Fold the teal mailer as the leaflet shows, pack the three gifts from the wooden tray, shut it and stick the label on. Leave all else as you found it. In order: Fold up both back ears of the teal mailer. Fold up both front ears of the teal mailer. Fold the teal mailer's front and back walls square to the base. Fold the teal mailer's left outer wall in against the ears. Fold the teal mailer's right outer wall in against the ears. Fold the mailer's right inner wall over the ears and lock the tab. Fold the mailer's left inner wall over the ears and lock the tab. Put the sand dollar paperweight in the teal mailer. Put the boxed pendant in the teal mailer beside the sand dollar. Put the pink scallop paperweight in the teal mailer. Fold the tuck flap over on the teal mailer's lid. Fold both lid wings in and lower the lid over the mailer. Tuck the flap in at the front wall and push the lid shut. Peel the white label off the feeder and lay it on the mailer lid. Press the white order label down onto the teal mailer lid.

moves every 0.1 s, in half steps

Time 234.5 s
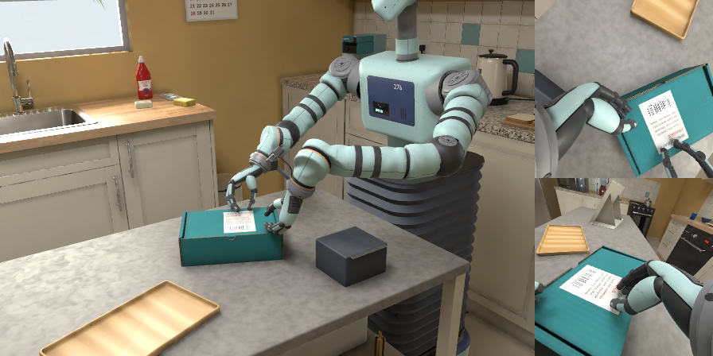C520 R481631552505584445400500491018t513524605i518554605m504554605e512611651 L497629527444549566495418556014t513474605i517447605m504447605e595591522

R499488507 L506494499
R500472518t500497500i500504500m499506501 L516480496t500503500i500497501m498483503
R504456534t500491500i500509500m500509500 L534464492t500509500i500492500m498479500
R510450551t500487500i500513500m500512499 L554450486t500514500i500487500m499478497
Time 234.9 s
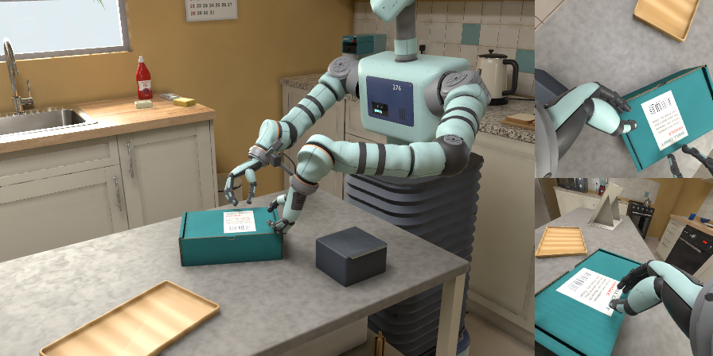C520 R481627556505584446400500491025t513521605i518558605m503560606e511612654 L501625526443549566494417556026t513477605i517444606m502432608e599589519

R513446574 L573442481t500513500i500488500m501494498
R512444590i500506500m500505500e484514557 L587442476m502505499
R510446596e485510559 L590446474m501510500
R509450594e490510555 L587448476
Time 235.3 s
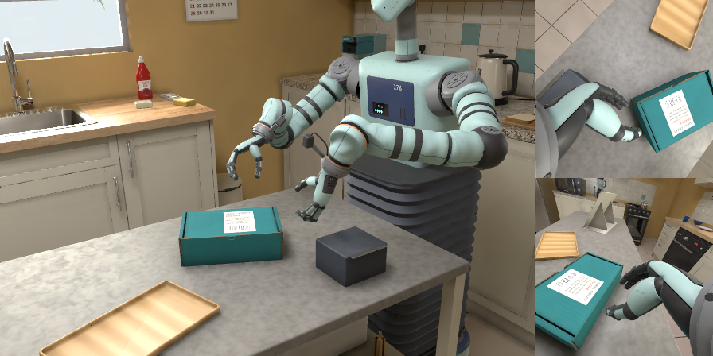C520 R483615574505583445400499491044t513511605i518568605m503568605e508616666 L518614521443549566495418556046t513489605i518433606m503429606e616582513

R509458580e494506546 L576456477
R508466565 L563466482
R504480538 L536478491
L511490499
